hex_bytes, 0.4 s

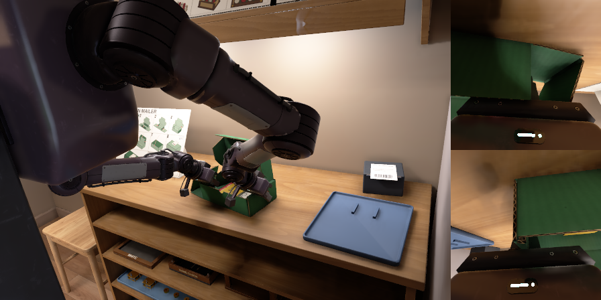R 75 535 934, 45 77 45, -71 0 70, 10. L -102 536 1078, 44 71 55, -78 0 63, 3. Base. Camera 1368, -4 35 94, 99 12 0

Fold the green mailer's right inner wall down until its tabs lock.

80D8118467EB7FD7EFFFF8018007FB800800800FFF8017FF7FD
